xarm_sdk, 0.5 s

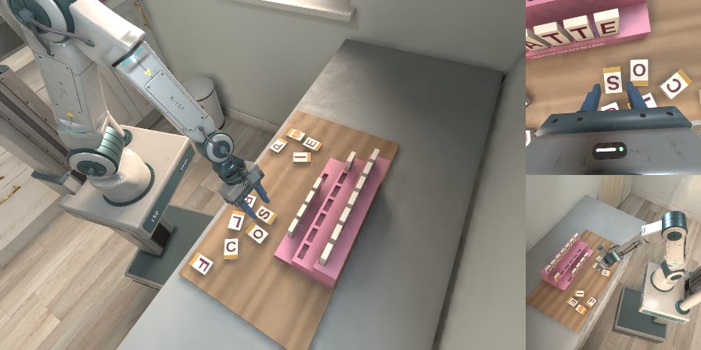R 485 16 55, 40 -14 -91, -33 -94 0, 47. Base. Camera 670 -281 718, -26 50 -83, 95 30 -11
arm.set_servo_cartesian([485.4, 16.4, 55.3, -179.8, -24.7, -19.3])
arm.set_gripper_position(361)
base.move(0.0, 0.0, 0.0)

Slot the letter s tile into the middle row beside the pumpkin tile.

arm.set_servo_cartesian([485.5, 17.3, 32.7, -179.8, -25.0, -18.2])
